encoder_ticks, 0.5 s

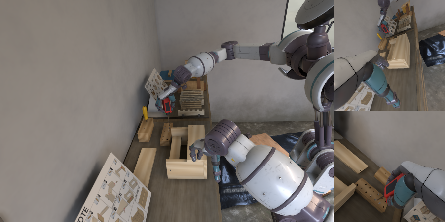R joints 89 57 -86 106 53 -59 49, 735 -256 1027, 1 -3 -100, 99 15 0, 34, tips 7 29 151, 31 79 154, 7 88 155. L joints 26 59 -3 125 83 -82 -20, 509 307 1084, 0 0 -100, -53 85 0, 115, tips 21 10 153, 30 -125 155, 6 -126 155. Torso joints 545. Base. Camera 536 945 1704, 14 -86 -49, -99 -11 -9
3061,2699,1069,3253,2648,1376,2602,34,7,29,151,31,79,154,7,88,155,2342,2715,2011,3472,2996,1115,1816,115,21,10,153,30,-125,155,6,-126,155,545,0,0,2048

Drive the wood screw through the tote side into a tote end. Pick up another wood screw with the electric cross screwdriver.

3050,2704,1073,3250,2649,1398,2605,20,16,68,139,30,57,146,7,71,149,2342,2714,2011,3471,2996,1116,1816,115,21,11,153,30,-125,155,6,-126,155,545,0,0,2048
